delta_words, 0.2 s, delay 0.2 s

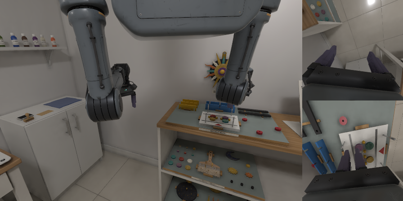R 465 340 829, 0 100 0, -42 0 -91, 18. L -156 307 774, 0 100 0, -82 0 -58, 94. Base. Camera 456, -1 33 94, 100 4 0

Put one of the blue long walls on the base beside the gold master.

R right 13 up 1 away 91 tipaway 0 open 6 L right 0 B500500500
